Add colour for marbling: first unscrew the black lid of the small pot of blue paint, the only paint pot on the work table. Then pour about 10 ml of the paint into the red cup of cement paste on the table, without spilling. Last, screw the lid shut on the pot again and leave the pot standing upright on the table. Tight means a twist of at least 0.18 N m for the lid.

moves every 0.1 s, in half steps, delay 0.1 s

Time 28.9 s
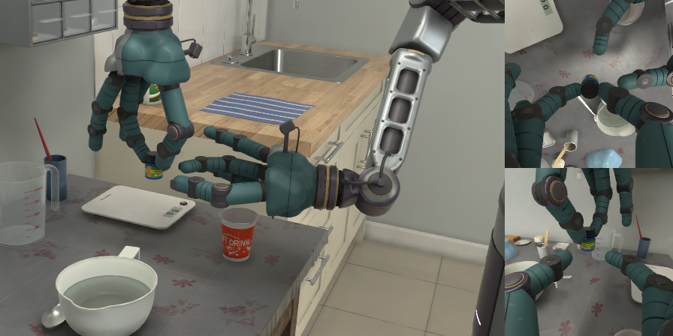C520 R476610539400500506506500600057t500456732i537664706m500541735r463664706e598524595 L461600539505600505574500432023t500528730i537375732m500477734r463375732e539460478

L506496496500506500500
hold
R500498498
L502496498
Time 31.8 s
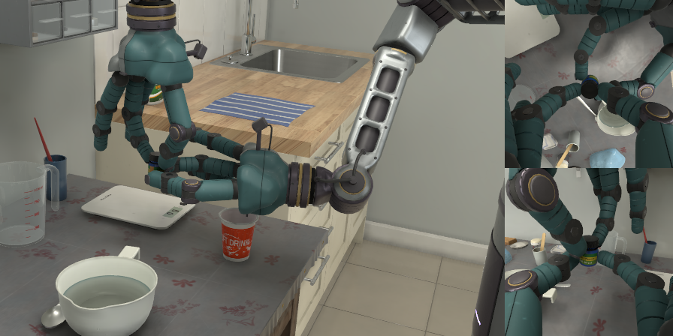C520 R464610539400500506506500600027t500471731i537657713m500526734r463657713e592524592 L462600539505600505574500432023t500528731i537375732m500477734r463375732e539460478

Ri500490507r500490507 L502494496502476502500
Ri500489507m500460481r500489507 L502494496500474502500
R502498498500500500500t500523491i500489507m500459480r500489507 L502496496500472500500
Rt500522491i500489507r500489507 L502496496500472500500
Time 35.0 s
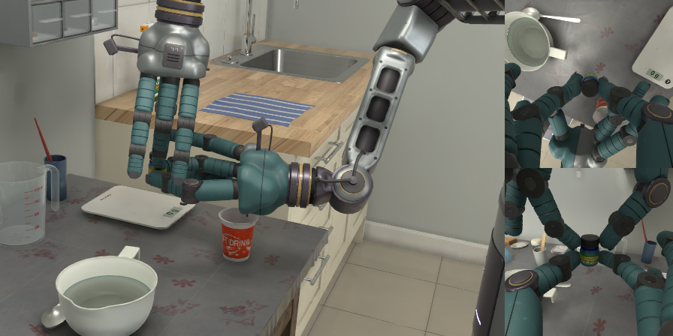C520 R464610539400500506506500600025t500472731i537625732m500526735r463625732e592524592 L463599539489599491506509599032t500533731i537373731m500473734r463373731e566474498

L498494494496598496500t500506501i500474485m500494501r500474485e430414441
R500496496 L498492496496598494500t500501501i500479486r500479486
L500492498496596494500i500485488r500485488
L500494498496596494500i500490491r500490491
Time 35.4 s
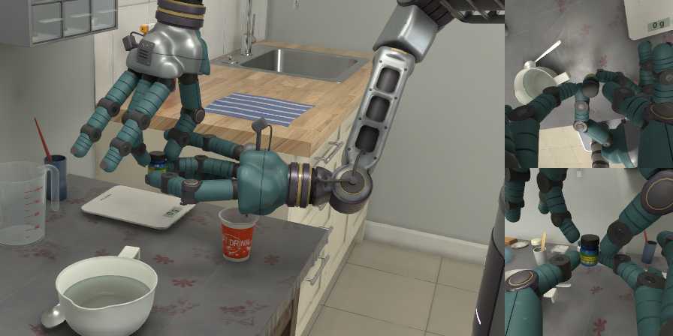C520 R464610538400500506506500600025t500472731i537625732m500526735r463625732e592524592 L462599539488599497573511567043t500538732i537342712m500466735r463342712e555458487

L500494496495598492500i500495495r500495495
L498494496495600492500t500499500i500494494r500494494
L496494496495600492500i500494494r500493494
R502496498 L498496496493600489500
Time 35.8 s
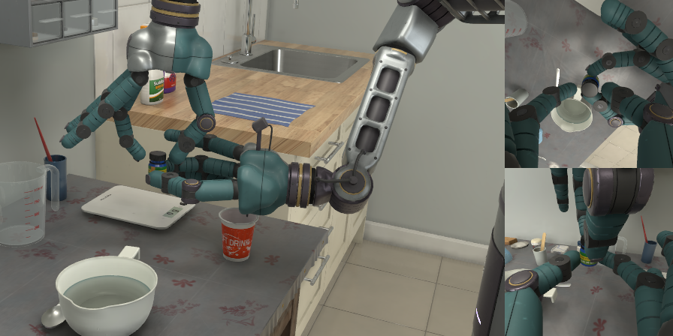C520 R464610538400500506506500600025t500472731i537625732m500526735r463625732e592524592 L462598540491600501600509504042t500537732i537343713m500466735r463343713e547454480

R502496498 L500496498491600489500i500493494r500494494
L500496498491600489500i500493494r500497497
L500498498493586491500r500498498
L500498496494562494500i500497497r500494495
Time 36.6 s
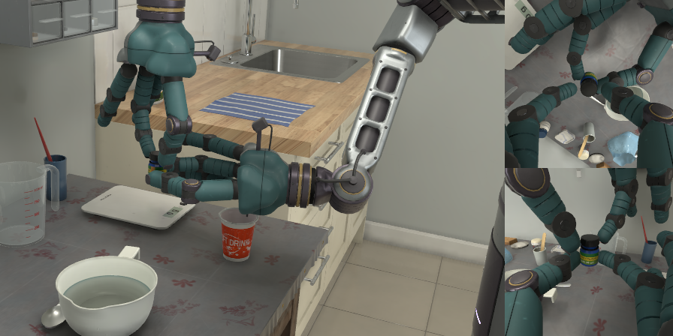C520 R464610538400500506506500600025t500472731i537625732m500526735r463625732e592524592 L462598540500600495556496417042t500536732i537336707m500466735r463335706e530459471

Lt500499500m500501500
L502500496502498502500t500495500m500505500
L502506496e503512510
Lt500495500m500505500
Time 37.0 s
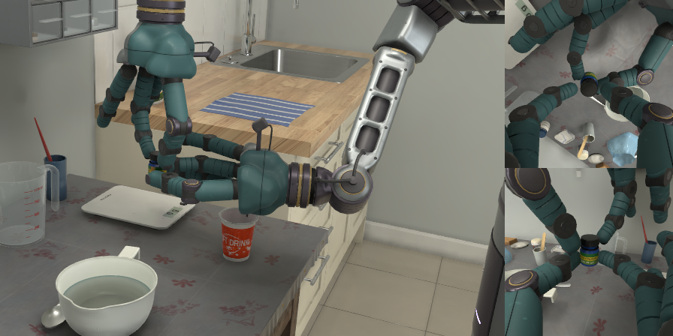C520 R464610538400500506506500600025t500472731i537625732m500526735r463625732e592524592 L462599540500600496557497418037t500534732i537336707m500469735r463336706e531459471

L502500498t500495500m500505500
Lt500495500m500505500
Lt500495500m500505500
Lt500499500m500503499r500501501
Lt500495498i500505504m500509496r500506505
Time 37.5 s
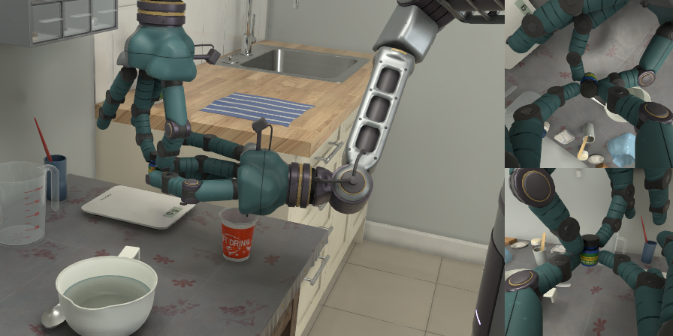C520 R464610539400500506506500600025t500472731i537625732m500526735r463625732e592524592 L462600540500600496557497418027t500529732i537336707m500474735r463336706e531459472

L500496498500486502500t500491496i500510508m500516493r500510508
L500496498502466502500t500488495i500510508m500518493r500510508
L502496496502436502500t500488496i500510508m500518494r500510508
L504496496502410504500i500510507r500510507
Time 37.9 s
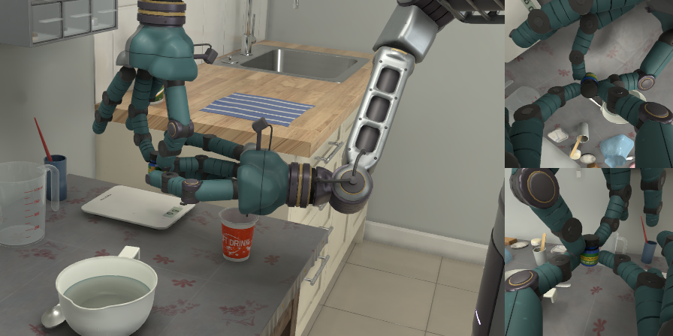C520 R464610539400500506506500600025t500472731i537625732m500526735r463625732e592524592 L462600540499600496567497425025t500528731i537344713m500476734r463344713e532459473

Rt500521492i500499500m500457478r500499500 L502496496502396504500i500511507r500511507
L504494496502394504500i500511507r500511507
L502494496502394504500i500511507r500511507
L502496496502396504500i500511506r500511506e528522530
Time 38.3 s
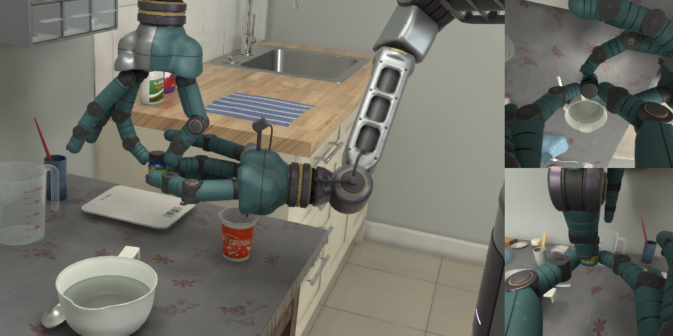C520 R464610539400500505505500600025t500472731i537624732m500526735r463624732e592524592 L462600539499600496600501502024t500528731i537358723m500476734r463358723e540460479

L504496498502396504500i500511506r500511506
L504494498502396504500i500511506r500511506
L502496498502396504500i500509505r500509505
L502494498502398506500
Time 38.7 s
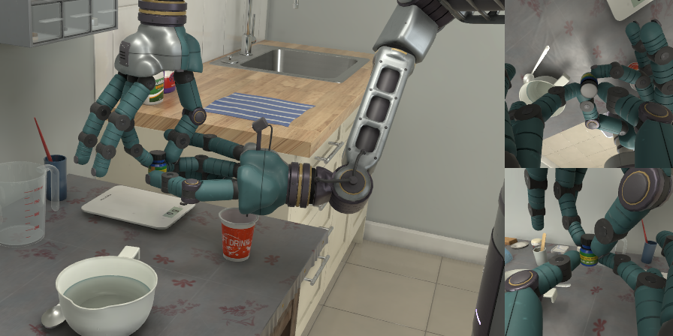C520 R464610538400500505505500600025t500472731i537624732m500526735r463624732e592524592 L463599539500600496566503575024t500528731i537371730m500476734r463371730e546464485

L502494498502400506500
L504492498502402504500e524528526
L504490498500416504500
L502494498500438504500
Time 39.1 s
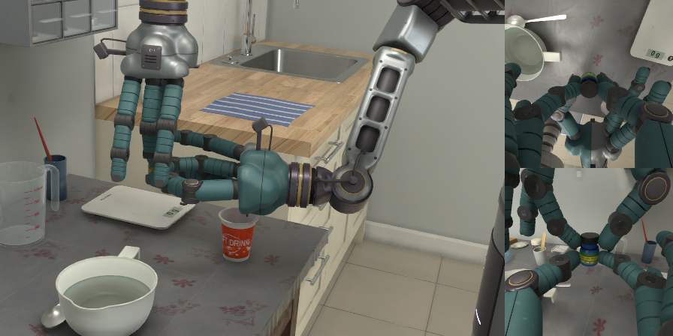C520 R464610538400500505505500600025t500472731i537624732m500526735r463624732e592524592 L463599539500600497503503600024t500528731i537375732m500476734r463375732e550466488

L502496498500464502500
L500498494500488502500
L500496496
L502494498500502500500
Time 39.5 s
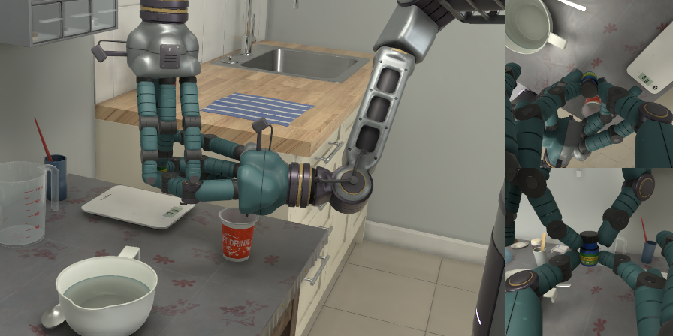C520 R464610539400500506506500600025t500472731i537624732m500526735r463624732e592524592 L463599540499600496471504596024t500528731i537375732m500476734r463375732e553468490

L502496498
hold
L502494496
L504484498
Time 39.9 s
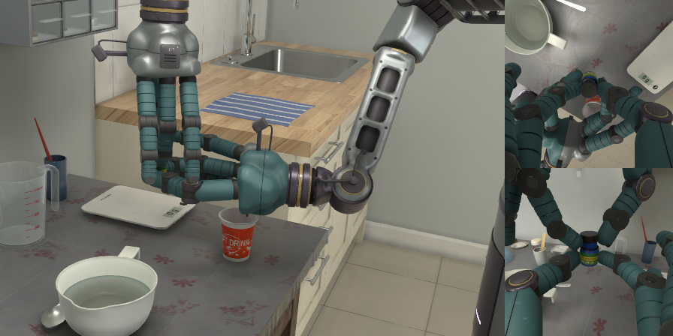C520 R464610539400500506506500600025t500472731i537624732m500526735r463624732e592524592 L463598540500600496471504596024t500528731i537375732m500476734r463375732e553468490

L504476498
L506470498
R508496501502498498500 L506470500
R518494505502492494500 L506470500
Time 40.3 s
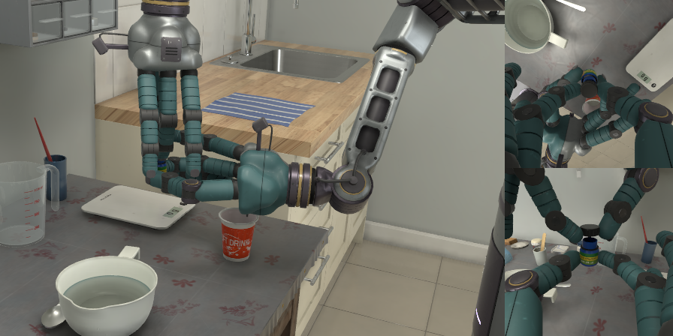C520 R465610538400500505505500600025t500472731i537624732m500526735r463624732e592523593 L464594540499600496472503596024t500528731i537375732m500476734r463375732e554465490

R533494512503486488500 L504476498
R549492520505482482500 L500486496
R560492524508478477500 L496496494
R564490527508474475500e540376505 L494498494
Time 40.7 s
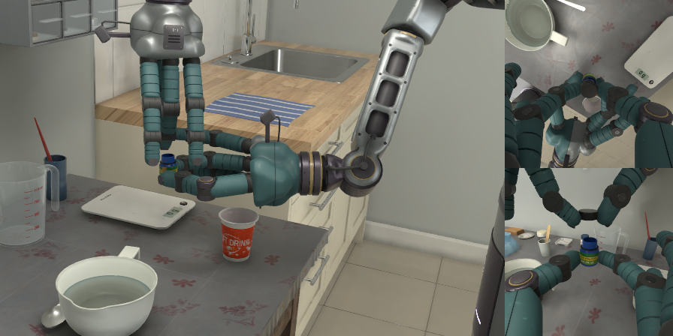C520 R473610542401510495495497600025t500472731i537624732m500526735r463624732e598505595 L464590540499600496472504596024t500528731i537375732m500476734r463375732e554464489

R566490529508472475500e544380499 L496496494
R568492529510472473500 L496496494
R568492529510474473500 L496496496
R566494527510474473500t500524490m500459481 L496496494
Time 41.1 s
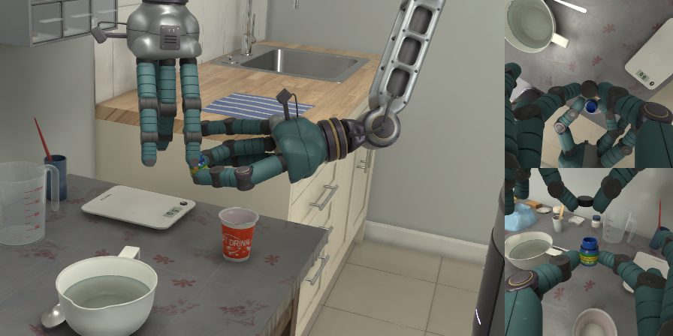C520 R485609547406527479477494597025t500472731i537624732m500526735r463624732e605485595 L463591540500600496472504596024t500528731i537375732m500476734r463375732e553464489

R564506527508472473500 L496496494
R564522529508474475500 L496496494
R558536526508476477500 L496496496
R549542522507480480500 L496496496
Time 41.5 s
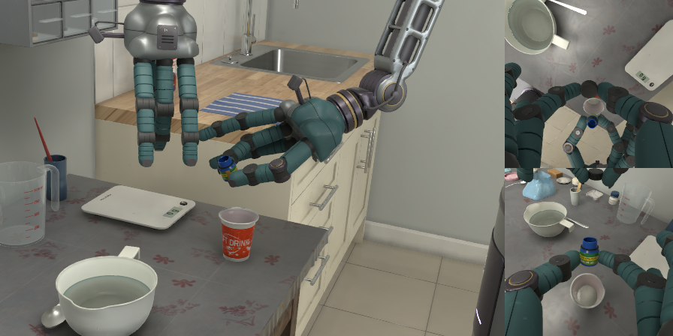C520 R500612553418546465458495590025t500472731i537624732m500526735r463624732e608467590 L462591539500600496472504596024t500528731i537375732m500476734r463375732e553464489

R535540515507486484500
R523530508505490488500
R512516501 L500496496
R504504498
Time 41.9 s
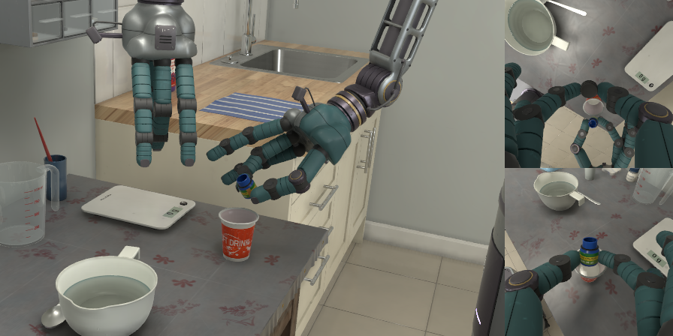C520 R508621557429556457447497585025t500472731i537624732m500526735r463624732e605466589 L461591539500600496472504596024t500528731i537375732m500476734r463375732e552464488

R502498496502500498500
hold
R502496498
hold
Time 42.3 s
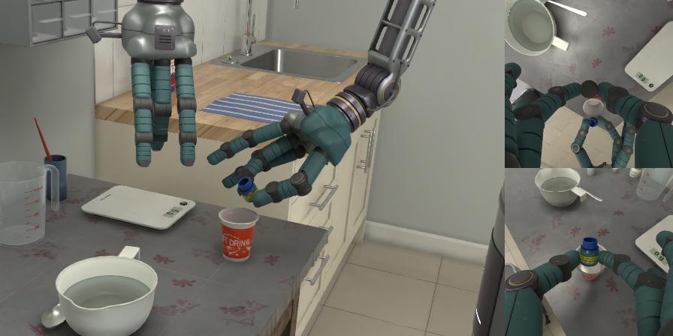C520 R509623557430557457446497584025t500472731i537624732m500526735r463624732e604466589 L461591539499600496472504596024t500528731i537375732m500476734r463375732e552465488

hold
hold
hold
hold
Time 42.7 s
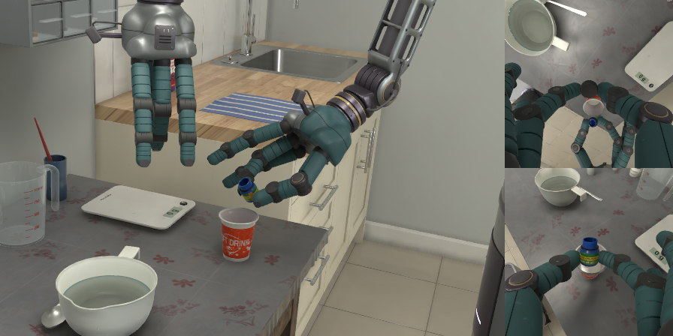C520 R509623557430557457446497584025t500472731i537624732m500526735r463624732e604466589 L461591539499600496472504596024t500528731i537375732m500476734r463375732e552465488

hold
hold
hold
Re506508504
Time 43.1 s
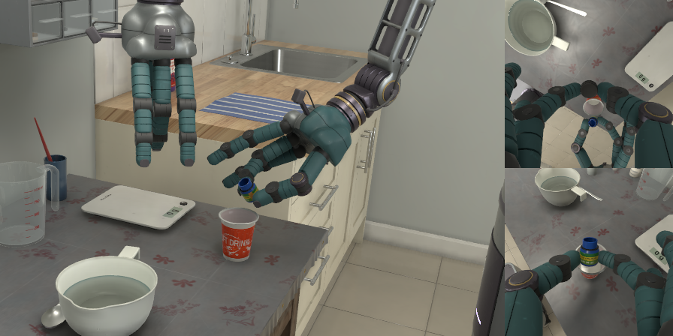C520 R509623557430557457446497584025t500472731i537624732m500526735r463624732e604466589 L461591539499600496472504596024t500528731i537375732m500476734r463375732e552465488

R500496496e525516514
Re541522519
Re545522519
Re547526519
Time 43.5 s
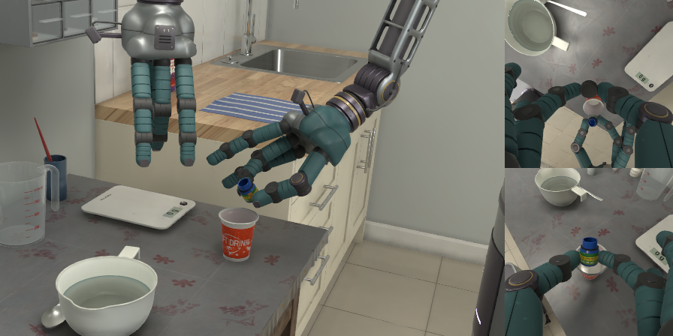C520 R509623556430557457446497584025t500472731i537624732m500526735r463624732e612469592 L461591539500600496472504596024t500528731i537375732m500476734r463375732e552465488

Re547528519
Re545530517
R502496498e541528515
Re541530515
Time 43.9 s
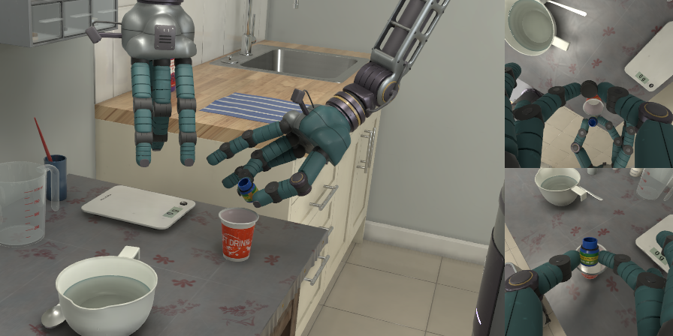C520 R509623557430558457446497584025t500472731i537624732m500526735r463624732e622473595 L461591539500600496472504596024t500528731i537375732m500476734r463375732e552465488

Re541532515
Re539532513
Re535532511
Re531530508
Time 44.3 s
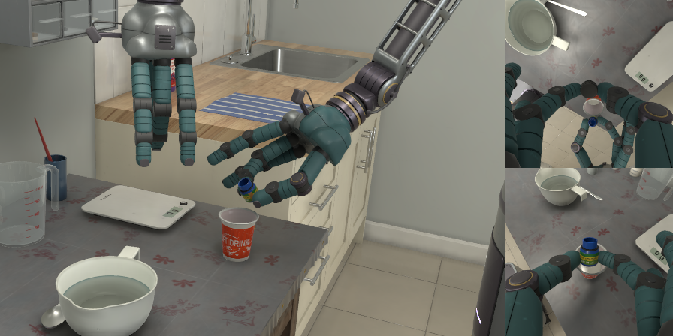C520 R509623557430557457446497584025t500472731i537624732m500526735r463624732e631479597 L461591539500600496472504596024t500528731i537375732m500476734r463375732e552465488

Re533532508
Re531532508
Re527532508
Re526530506
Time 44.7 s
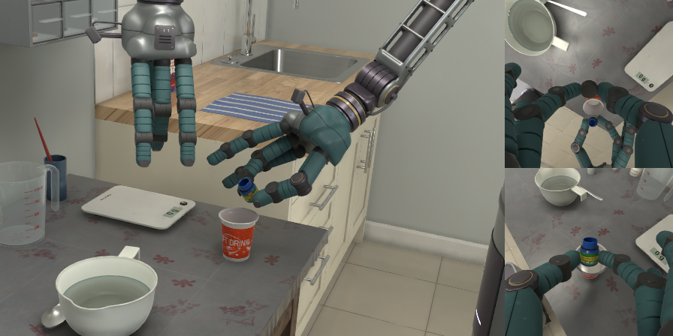C520 R509623556430557457446497584025t500472731i537624732m500526735r463624732e638484599 L461590539500600496472504596024t500528731i537375732m500476734r463375732e552465488

Re524526504
Re522526504
Re522528506
Re522528504
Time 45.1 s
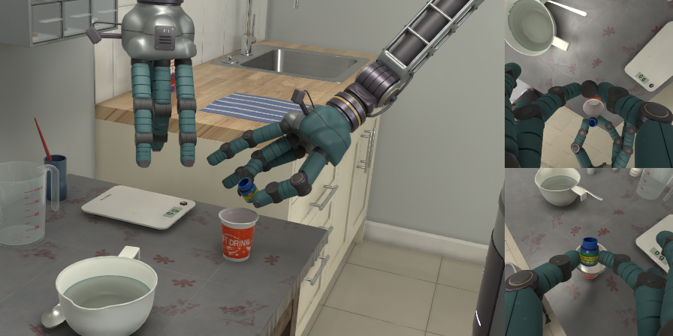C520 R509623556430557457446497584025t500472731i537624732m500526735r463624732e642488599 L461591539500600496472504596024t500528731i537375732m500476734r463375732e552465488

Re520526503
Re516526503
Re520524501
Re516526501
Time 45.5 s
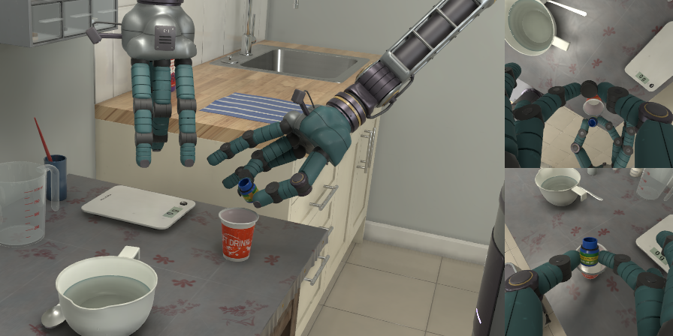C520 R508622557430557457446497584025t500472731i537624732m500526735r463624732e648493600 L461590539499600496472504596024t500528731i537375732m500476734r463375732e552465488

Re518524501
Re516522501
Re516526501
Re516526501
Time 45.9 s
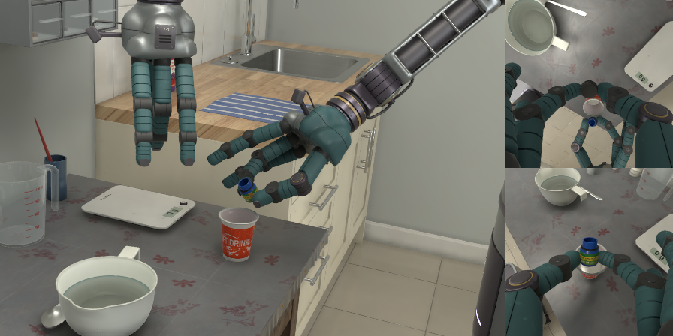C520 R509623557430557457446497584025t500472731i537624732m500526735r463624732e652497600 L461591539499600496472504596024t500528731i537375732m500476734r463375732e552465488

Re514524501
Re510520501
Re510520501
Re516528499
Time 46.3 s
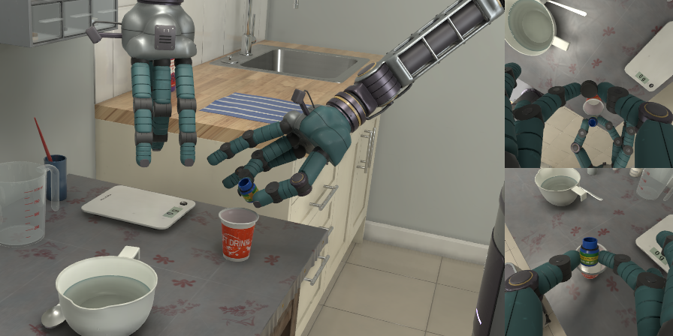C520 R509623557430557457446497584025t500472731i537624732m500526735r463624732e655501600 L461591539500600496472504596024t500528731i537375732m500476734r463375732e552464489

Re514526499
Re514524499
Re514524499
R502496498502500494500
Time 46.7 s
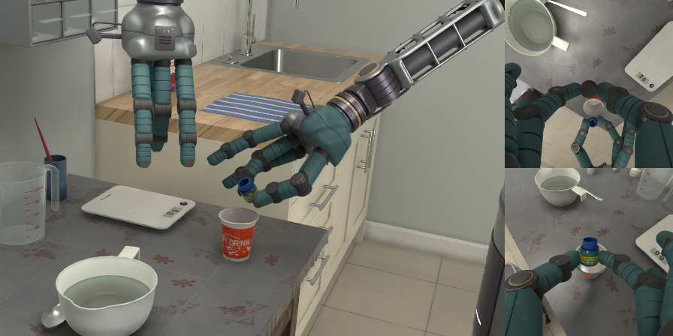C520 R509622557430557457446497584025t500472731i537624732m500526735r463624732e659505600 L461590539499600496472504596024t500528731i537375732m500476734r463375732e552465488

R500496500507500488500
R496492498511500481500e424412502
R496490498516500473500e392380492
R496490498518498471500
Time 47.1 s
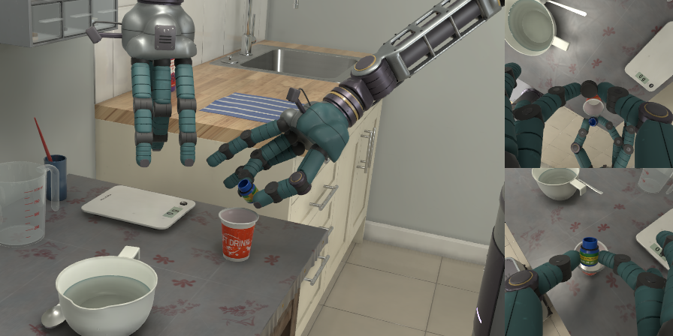C520 R509623557434564460446497584025t500472731i537624732m500526735r463624732e651495600 L461591539499600496472504596024t500528731i537375732m500476734r463375732e552464488

R496490498518498473500
R496488500516498475500e377388461
R498488498516498475500e381402453
R496490498516498475500e384412447
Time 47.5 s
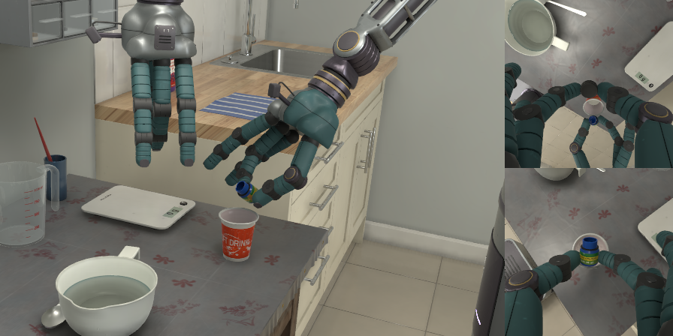C520 R508622557449580469446498584025t500472731i537624732m500526735r463624732e622465592 L461590539499600496472504596024t500528731i537375732m500476734r463375732e552464488

R496492498516500475500e386422442
R496490498516500477500e392432436
R496490496514498477500e397440434
R496492496514498477500e400450435
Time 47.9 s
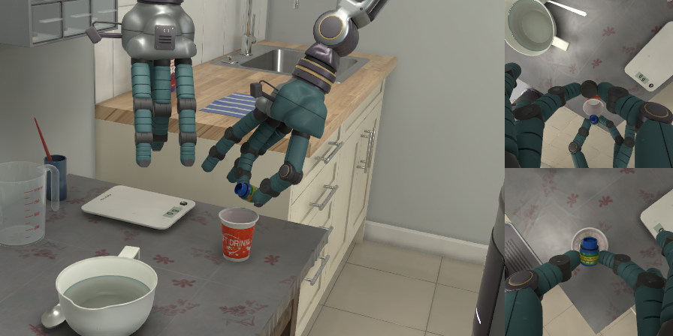C520 R508622557461589476445498584025t500472731i537624732m500526735r463624732e607453583 L461591539499600496472504596024t500528731i537375732m500476734r463375732e552465488

R496492496516500479500
R498494494513500481500
R496494494513498481500
R496494496513498481500
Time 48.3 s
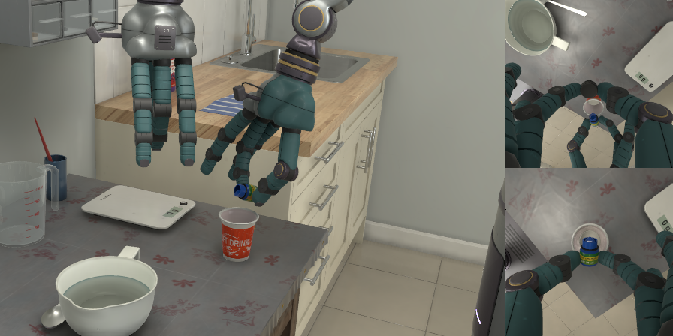C520 R507622557474595484445499584025t500472731i537624732m500526735r463624732e590444570 L461591539500600496472504596024t500528731i537375732m500476734r463375732e552465489

R496494494511500481500
R496492494511500483500
R496492494511498485500
R496494494511498485500
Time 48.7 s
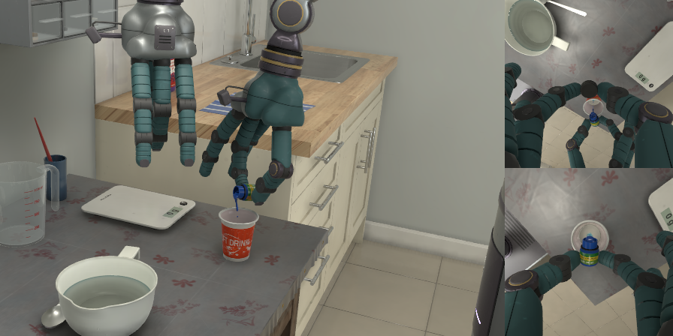C520 R507621557488599492445500583025t500472731i537624732m500526735r463624732e575439557 L461591539499600496472504596024t500528731i537375732m500476734r463375732e552465489

R496494494511500487500
R498494494509500489500
R498494496507498492500
hold
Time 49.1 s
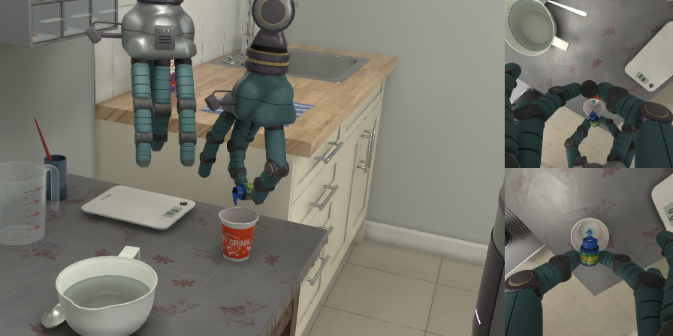C520 R506620557496600498445500583025t500472731i537624732m500526735r463624732e568438550 L461591539499600496472504596024t500528731i537375732m500476734r463375732e552465489

R502496496
R502496496500500500500
hold
hold
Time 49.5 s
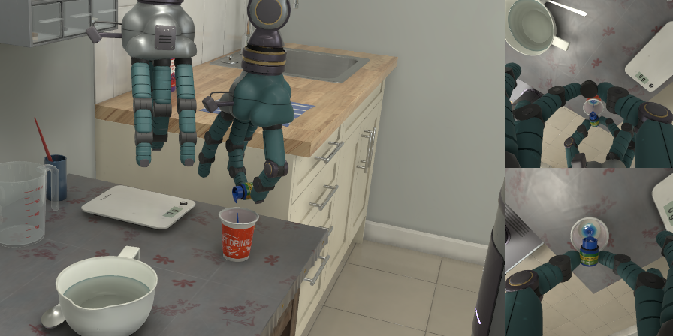C520 R506620557497600499444500583025t500472731i537624732m500526735r463624732e568438549 L461591539499600496472504596024t500528731i537375732m500476734r463375732e552465489

hold
hold
hold
hold
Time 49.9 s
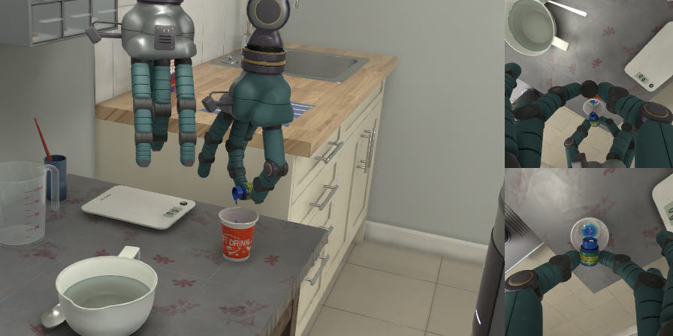C520 R506620557497600498444500583025t500472731i537624732m500526735r463624732e568438549 L461591539499600496472504596024t500528731i537375732m500476734r463375732e552464489

hold
R504498498498500504500
R506500498493500510500
R508502501491500515500
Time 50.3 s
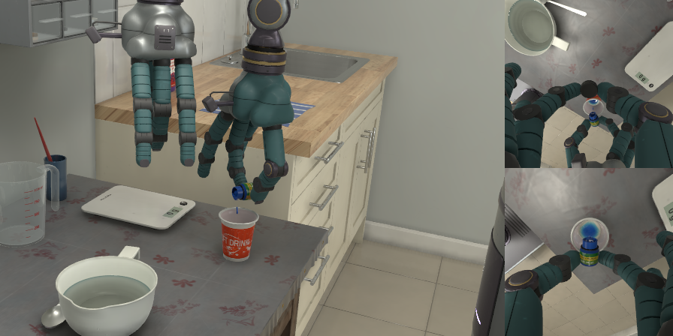C520 R506620557497600498444500583025t500472731i537624732m500526735r463624732e569438550 L461591539500600496472504596024t500528731i537375732m500476734r463375732e552464489

R508500505489500519500e559520566
R510500503486500523500e573526577
R510498505486502523500e578530580
R508498503486502523500e581538578
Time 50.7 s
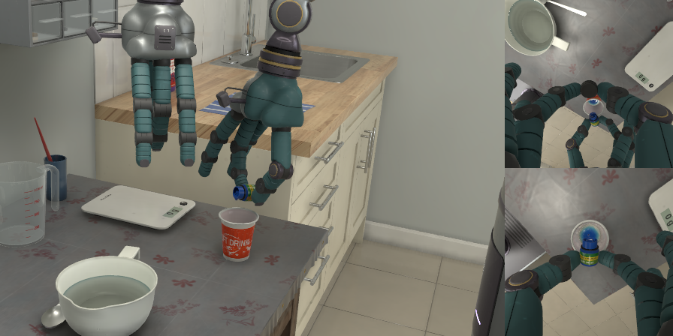C520 R507622557482598489444499583025t500472731i537624732m500526735r463624732e583441564 L461591539499600496472504596024t500528731i537375732m500476734r463375732e552464489

R506498502486500521500
R508500501484500521500
R506498502486500521500
R506498502486500521500
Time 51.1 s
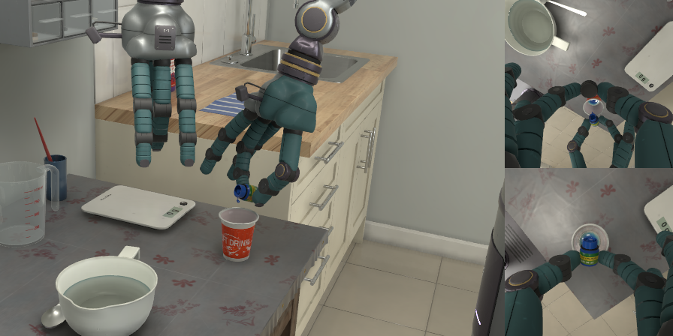C520 R507622557470593482444498583025t500472731i537624732m500526735r463624732e596447575 L461591539499600496472504596024t500528731i537375732m500476734r463375732e552465488

R504500498486502521500
R506500498484502523500
R504500498484500523500
R504500502486500523500
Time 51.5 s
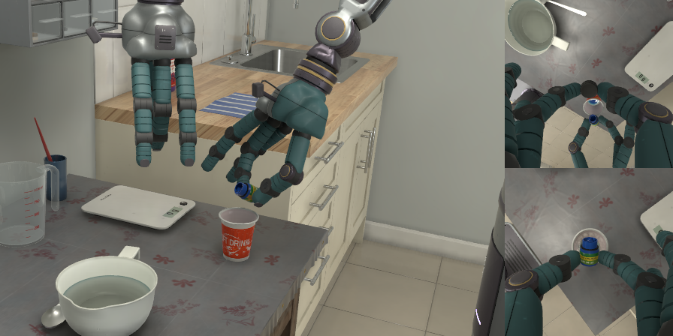C520 R508622557457586474445498583025t500472731i537624732m500526735r463624732e614458588 L461591539499600496472504596024t500528731i537375732m500476734r463375732e552465488

R504500500484502525500
R504500500484502527500
R504502500484500527500
R502502500484500527500
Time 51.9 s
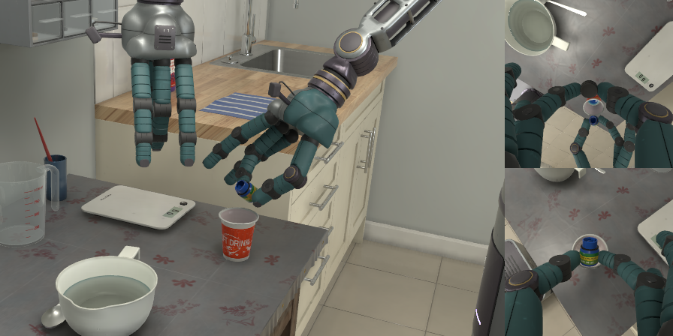C520 R508622557444575466445497583025t500472731i537624732m500526735r463624732e637479598 L461591539500600496472504596024t500528731i537375732m500476734r463375732e552465488

R498494498486504523500
R494478496491506515500
R483464489495508512500
R471454482497512516500
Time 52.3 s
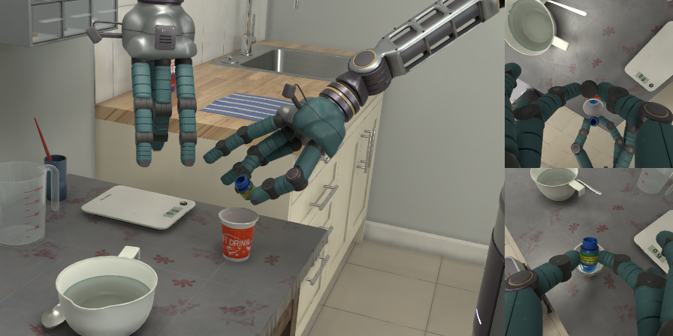C520 R506619557432562460447496585025t500472731i537624732m500526735r463624732e656500600 L461591539499600496472504596024t500528731i537375732m500476734r463375732e552465488

R462454477495518520500
R454458473492522525500
R446470470490524527500 L504496498
R444488470490524529500
